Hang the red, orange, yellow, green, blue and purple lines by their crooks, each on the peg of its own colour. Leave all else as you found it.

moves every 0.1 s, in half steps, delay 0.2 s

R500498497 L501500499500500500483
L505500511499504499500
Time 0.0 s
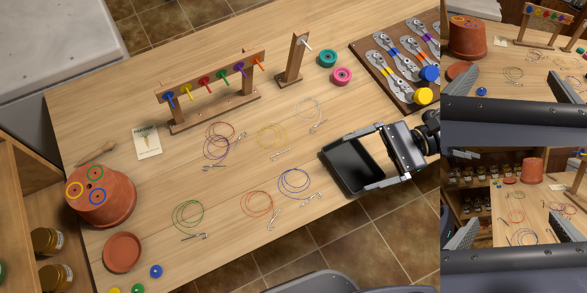C566 R564673315406524476474494597110e636605275 L464672244484525596596483521110e515591191

L512504530497512497465
L521508557494520497500
L531514581492528497460
L536516596489534494472
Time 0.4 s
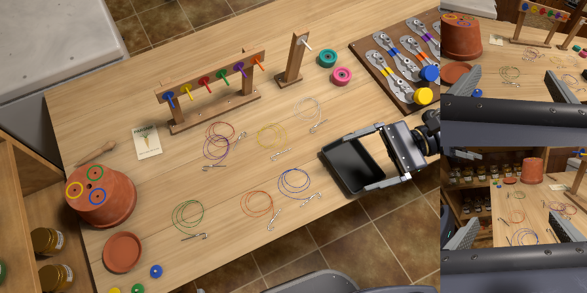C566 R564673314406524476474494597110e636605274 L466673249490526596597482515093e514591191

L539518601486536494469
L537518600486534497500
R501500499 L537516597484534498480
L536516596483532500500
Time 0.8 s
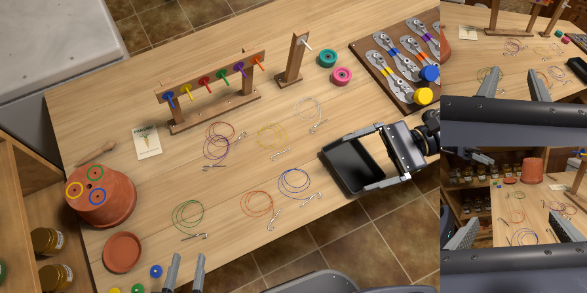C566 R563673314406524476474494597110e636605274 L473676269514535593597479494041e505593188

L536516596483530502488
L536518599483530505500
L533518596483526508500
L530520596481522509500
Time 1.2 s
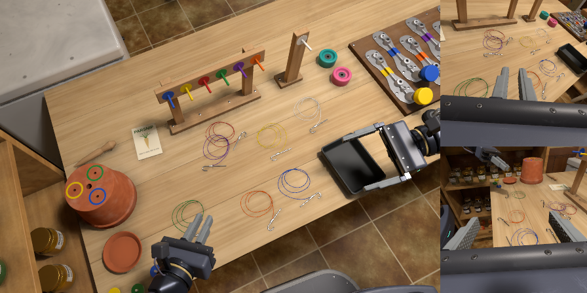C566 R564673315406524477475494597110e636605275 L480680290534545582594477474015e488597191

L529522594481520512500
L526530594483516517500
R501498499 L525536593484512521500
L525544593484508524500
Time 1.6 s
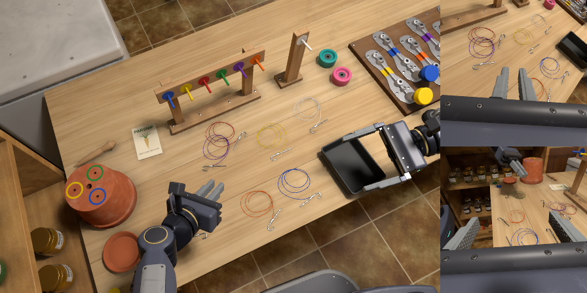C566 R563673314406524477475494597110e636605274 L487685310543558569590479461015e473604204

L523552588485506525500
L519556581487504527500
L515558574489502527500
L511550558492500524500
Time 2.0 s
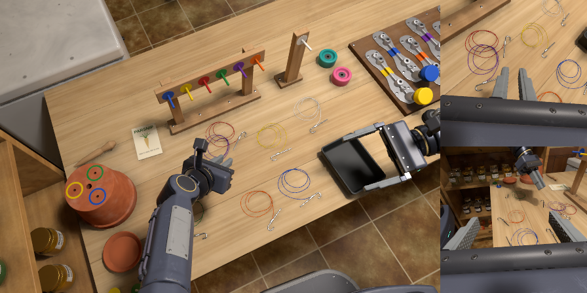C566 R564673315406524477475494597110e637605274 L492695329537572559590489457015e473609226

L506538538495498515500
L502520520498498510500
L500508506
hold
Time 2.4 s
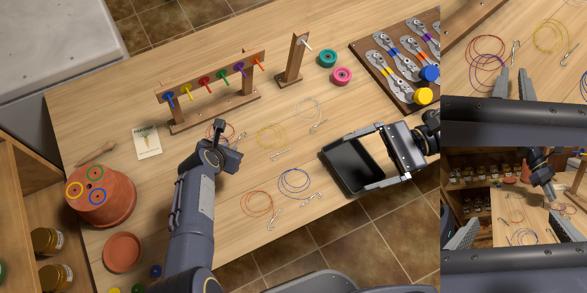C566 R564673315406524476474494597110e637605274 L494704340527579555590499457015e481613242

L499498499500500500500
L499498499
hold
L503504503
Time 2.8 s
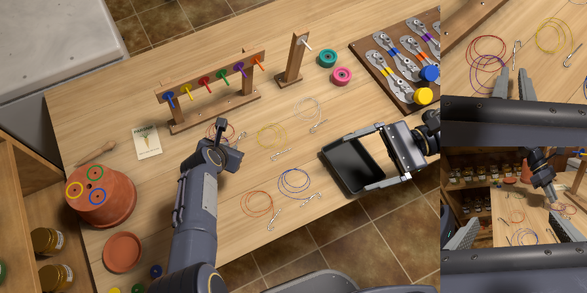C566 R564673314406524476474494597110e637605274 L494705341525580555590500457015e482614244

L507512510
L509520519
L512526524
L512528527500502500500
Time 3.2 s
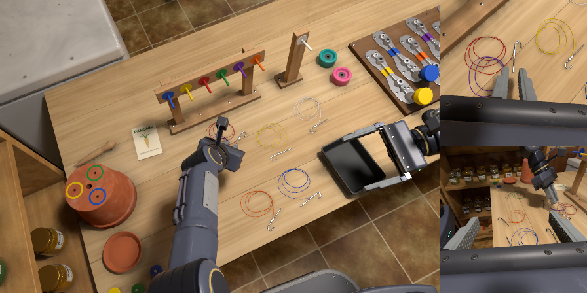C566 R564673315406524476474494597110e637605274 L495707342526580554590500457015e482614245

L514532526
L511528520
L507522510
L501514501
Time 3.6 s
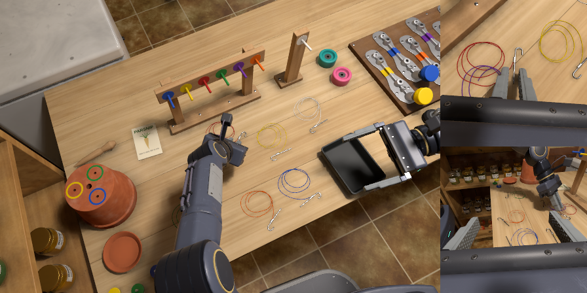C566 R564673315406524476474494597110e637605274 L497713348526580554590500456015e483620252

hold
hold
hold
hold
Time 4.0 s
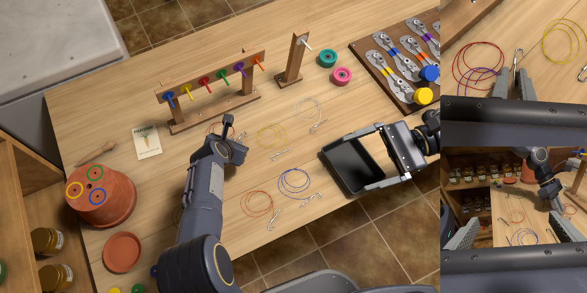C566 R564673315406524476474494597110e637605274 L498716349526580554590500456015e483622254

hold
L500496497
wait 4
L501502499
L501506499
L501506499
L501506499
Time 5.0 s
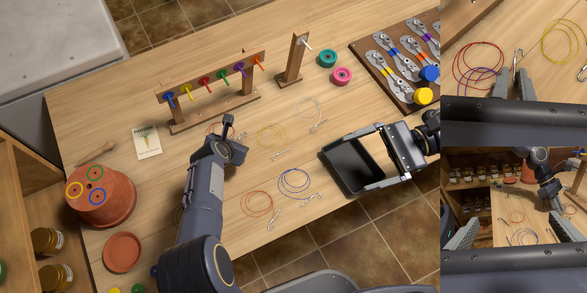C566 R564673315406524476474494597110e637605274 L498716349526580554590500457015e483622254

L501508499
L500498497
hold
hold
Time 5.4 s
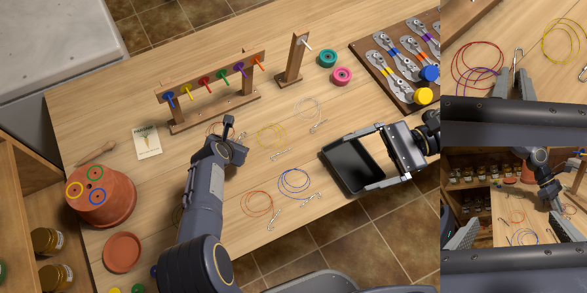C566 R564673314406524476474494597110e637605274 L498716349526580554590500457015e482622254

L500500500
hold
hold
L501498499500500500485
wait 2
L500500497
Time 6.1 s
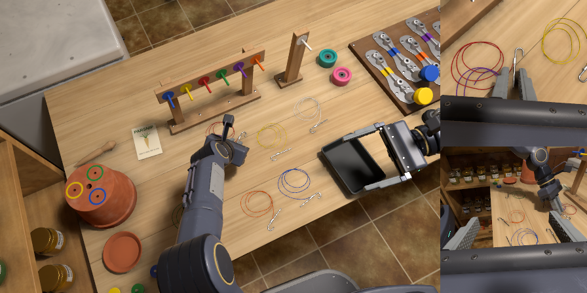C566 R564673315406524476474494597110e637605274 L498716349526580554590500457015e483622254

hold
hold
hold
hold
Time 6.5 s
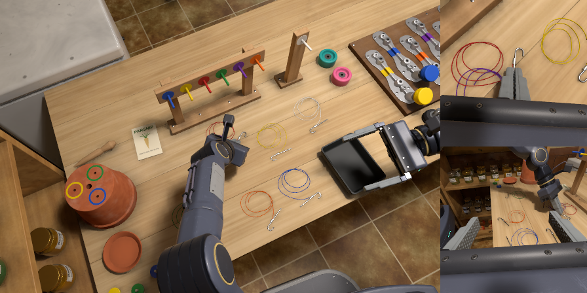C566 R564673315406524476474494597110e637605274 L498716349526580554590500457002e483622254

L500478497500498500500
L499458499503496500500
L497446503513490502500
L496450504524482502500
L497450503530478502500
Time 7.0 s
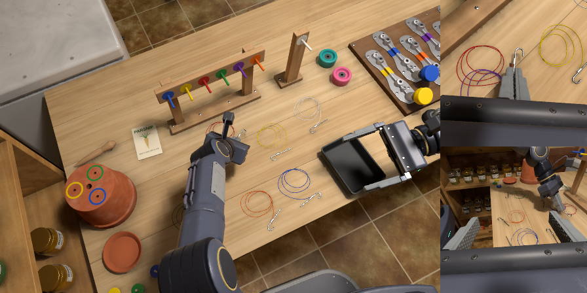C566 R564673315406524476474494597110e637605274 L498711349525579556591501458002e484620253

L494454500530478502500
L493456498530478502500
L492456497530478502500
L492454494531478504500
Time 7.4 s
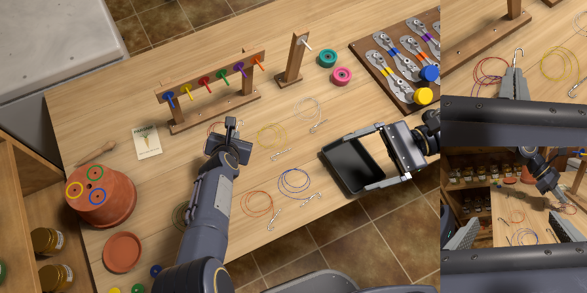C566 R564673314406524476474494596110e637605274 L497702350514566573596509474002e483614246

L492454491532478502500
L492456488532480502500
L490456487531482501500
L490456484531482501500e490502493
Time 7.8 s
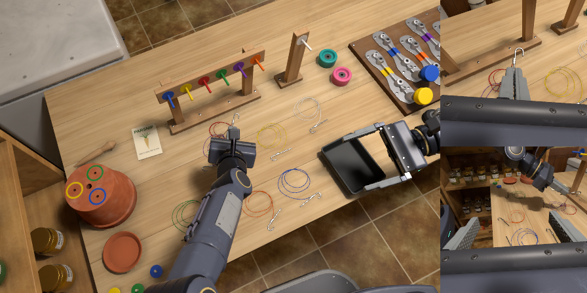C566 R564673315406524476474494597110e637605274 L495693349500548588599515492002e479613240

L491458481534482501500
L491460481534482501500
L485462484534482498500
L482462492534482498500
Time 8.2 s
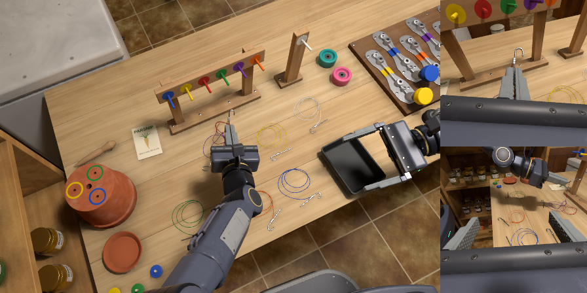C566 R564673315406524476474494597110e637605274 L493684346487527595598516508002e476613238

L480464502533482499500
L481470512533484499500
L481476518534484498500
L483484519533484499500
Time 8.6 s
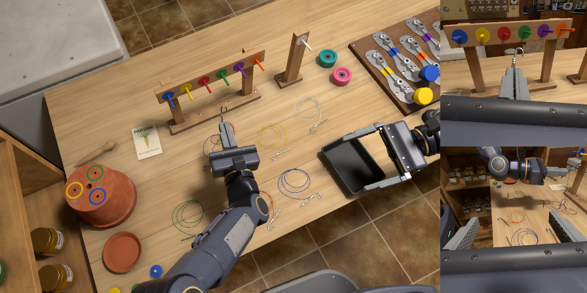C566 R564673315406524476474494597110e637605274 L489676345475505597596511524002e474617241

L484488518530486499500
L490490512524490499500
L493494507517492500500
L497496503508496500500
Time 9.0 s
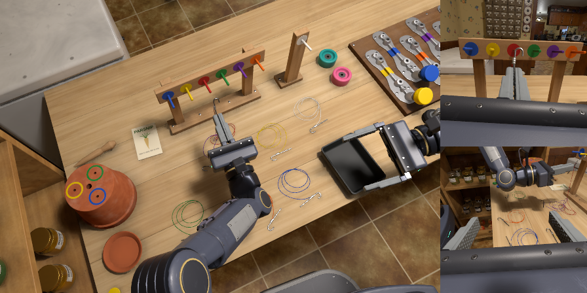C566 R564673315406524477474494597110e637605274 L486674349465484593593504536002e474625250

hold
hold
hold
hold
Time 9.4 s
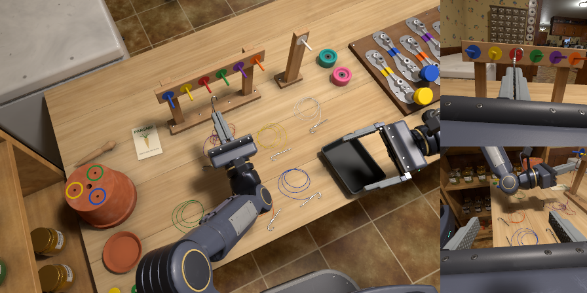C566 R564673315406524476474494597110e637605274 L485673350463479591592502538002e474629254

hold
hold
hold
L497498506
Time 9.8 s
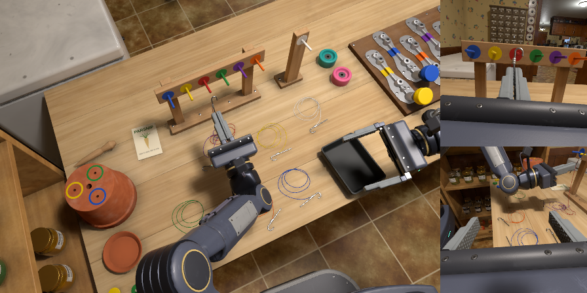C566 R564673315406524476474494597110e637605274 L485673350463479591593502538002e474629254

L494500514
L492502521
L491502522
L488502525
L488502525e507508513
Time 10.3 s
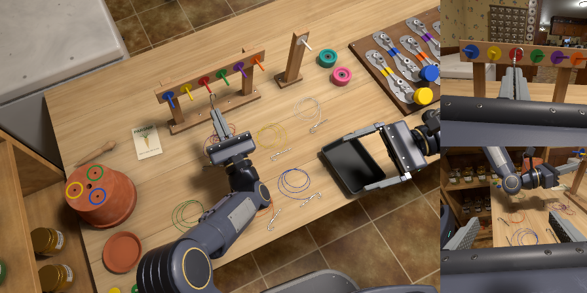C566 R564673315406524476474494597110e637605274 L484673353463479591592502538002e474630255

L488504525
L490504524
L491506517
L493504510500500500513
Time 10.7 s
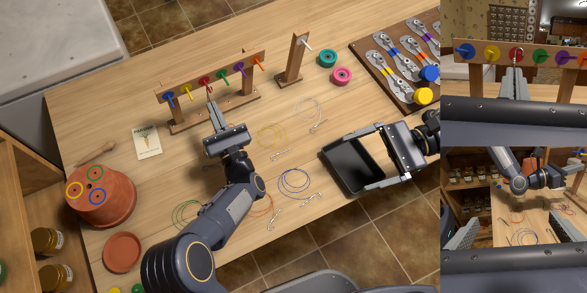C566 R564673315406524476474494597110e637605274 L482674359463479591593502538002e475632257

L497504503
hold
hold
hold
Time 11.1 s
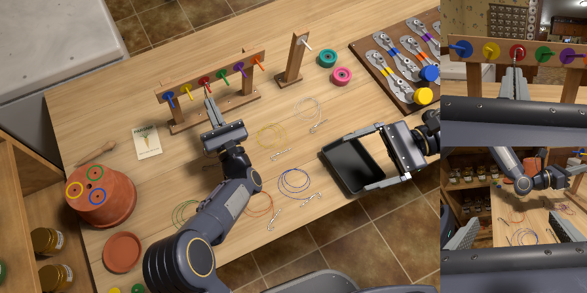C566 R564673315406524476474494597110e637605274 L480675362463479591593502538007e474634258

hold
hold
hold
hold
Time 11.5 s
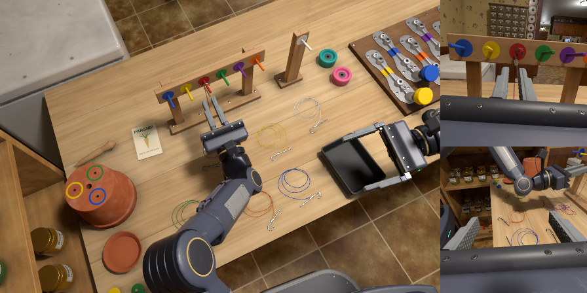C566 R564673315406524476474494597110e637605274 L480676362463479591593502538015e474634258

hold
hold
hold
hold
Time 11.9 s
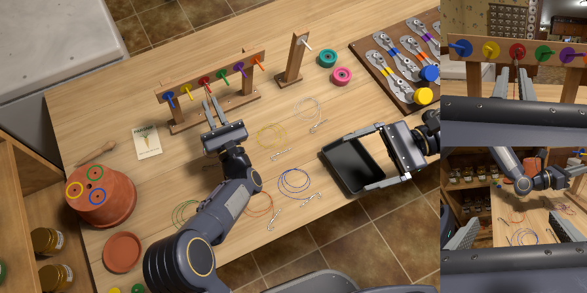C566 R564673315406524476474494597110e637605274 L480676362463479591593502538015e474634258

hold
hold
hold
hold
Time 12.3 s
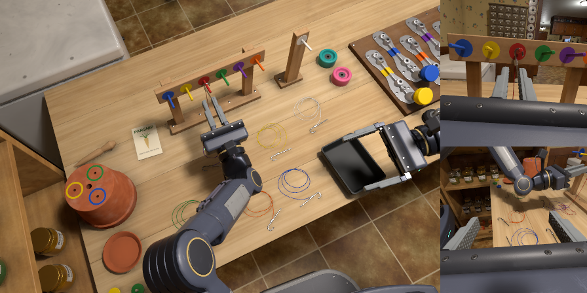C566 R564673315406524476474494597110e637605274 L480676362463479591593502538015e474634258

hold
hold
hold
hold
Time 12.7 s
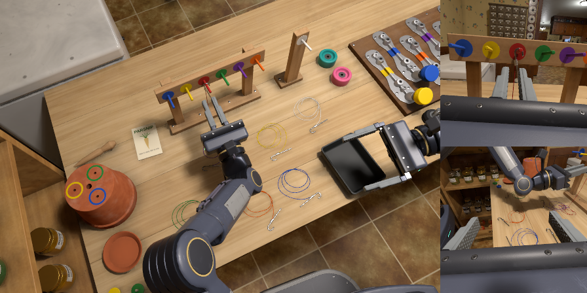C566 R564673315406524476474494597110e637605274 L480676362463479591593502538015e474634258

hold
hold
hold
hold
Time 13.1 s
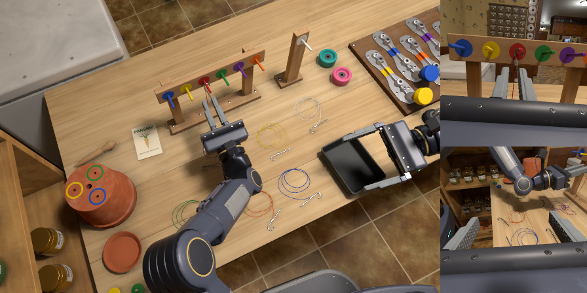C566 R564673315406524476474494597110e637605274 L480676362463479591593502538015e474634258

hold
R480504502499500493479 L508498479
R457510507499500484460 L515498458497500500500
R430518511498500474460 L514498440487504498500
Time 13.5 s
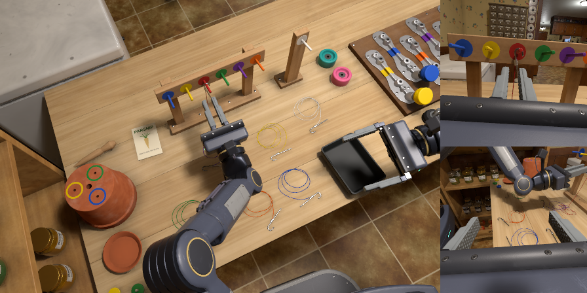C566 R563673315406524477475495597110e637605274 L481676361463479591593502538015e474634258

R412526515497500467460 L509498431477508497500
R403528517498502463461 L497498431470510495500
R399528519500502462460 L487500435466512494500
R400526520502504462468 L480498439465512495500
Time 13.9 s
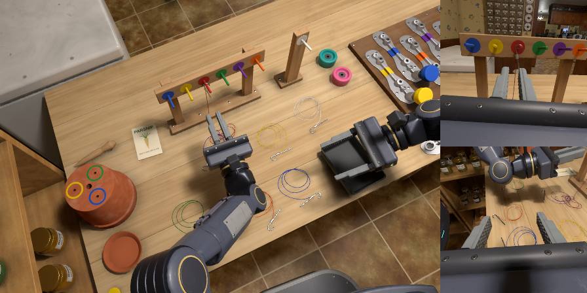C566 R548678318412541475474502596065e630605277 L483676349466490594594504534015e473627251

R402528522504506463472 L477498441465512495500
R403528523506508466500 L473496443465510495500
R406530523506510469500 L469496444463510496500
R406536523508512473500 L467496445465512498500
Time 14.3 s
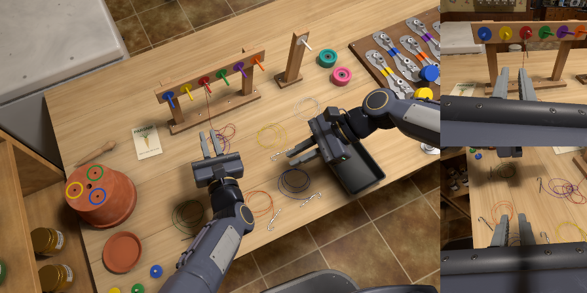C566 R527684322426563478477507597015e615606282 L479676337475515596597508524015e472613232

R408544522509514478500 L466494444465512498500
R410554522509514483500 L462494442463512496500
R417558521509516489500 L463492441463512496500
R427564519507516493500 L461494438465512498500
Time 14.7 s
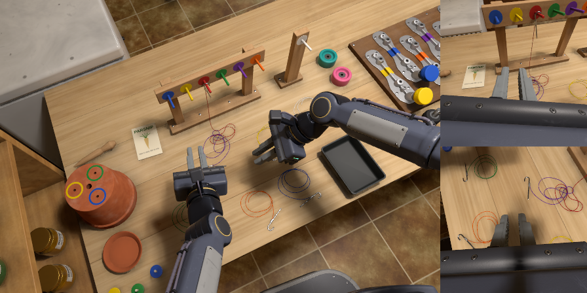C566 R508692327437577487486506599015e595610283 L472675325482539590598510515015e476603214

R437562515507516496500 L461492435466514499500
R456550512506512500500 L456492431468516498500
R474534508504508502500 L455490427466518496500
R490518507503506500500 L454488422468520495500
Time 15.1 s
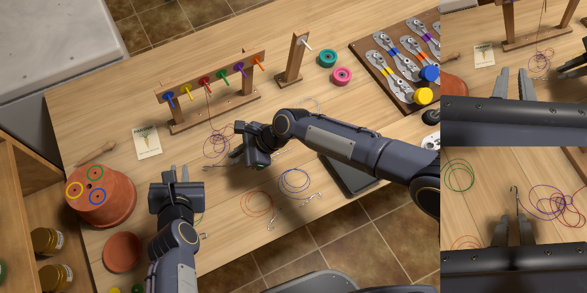C566 R492705330440580497497501600015e578618285 L463673313491560579599511503015e483598201

R499506501 L452486421470522495500
L451486422475524494500
L454486428479522492500
L466490444483516494500
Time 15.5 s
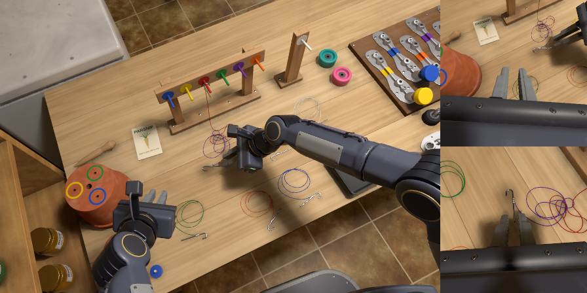C566 R490708331440580500500500600015e574621285 L453671296504576565599506486015e486597195

L477494461489512497500
L491496481
L499498493499502499500
hold
